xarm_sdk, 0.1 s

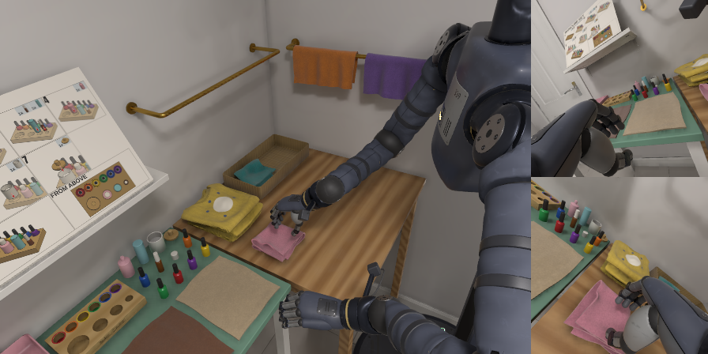R 493 -39 84, 14 -1 -99, 92 -36 14, 42, tips 15 20 124, 21 77 125, 4 78 125, -12 80 122, -28 82 109. L 414 253 101, 50 -22 -84, -86 -7 -50, 34, tips 15 -22 124, 21 -71 125, 4 -71 125, -12 -72 122, -28 -74 109. Base. Camera 315 762 858, 22 -79 -58, -97 -22 -8
right.set_servo_cartesian([492.5, -39.4, 84.2, 172.2, -2.1, 69.1])
right.set_gripper_position(376)
right.move_thumb(15.3, 20.0, 123.8)
right.move_index(21.0, 76.5, 125.0)
right.move_middle(4.1, 78.4, 124.9)
right.move_ring(-12.3, 80.2, 121.8)
right.move_little(-27.6, 81.6, 109.4)
left.set_servo_cartesian([414.4, 252.7, 101.4, -149.2, -12.9, -93.0])
left.set_gripper_position(298)
left.move_thumb(15.0, -22.3, 124.1)
left.move_index(20.8, -71.0, 125.2)
left.move_middle(3.7, -70.9, 125.0)
left.move_ring(-12.4, -71.7, 121.9)
left.move_little(-28.0, -73.7, 108.9)
base.move(0.0, 0.0, 0.0)

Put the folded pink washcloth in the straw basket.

right.set_servo_cartesian([509.7, -48.8, 78.9, 177.0, -1.7, 68.9])
right.set_gripper_position(445)
right.move_thumb(14.7, 14.0, 124.3)
right.move_index(21.0, 79.3, 125.2)
right.move_middle(4.1, 79.4, 125.2)
right.move_ring(-12.3, 80.0, 121.7)
left.set_servo_cartesian([414.5, 252.7, 101.4, -149.2, -12.9, -93.0])
left.set_gripper_position(299)
left.move_thumb(15.2, -22.2, 124.1)
left.move_index(20.7, -71.0, 125.2)
left.move_ring(-12.4, -71.8, 121.8)
left.move_little(-28.0, -73.9, 108.9)
